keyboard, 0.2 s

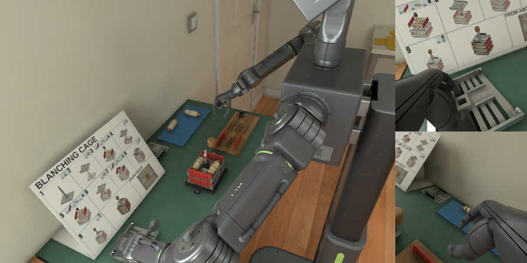R 61 723 1106, -22 93 -29, -95 -14 27, 19, tips 13 17 105, 13 62 106, 5 37 62, -8 34 55, -18 33 50. L -242 853 561, 15 91 39, 93 0 -37, 19, tips 14 -18 91, 14 -61 92, 5 -37 62, -8 -34 55, -18 -33 50. Base. Camera 855, -3 59 81, 100 5 0

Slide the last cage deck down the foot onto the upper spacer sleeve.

-
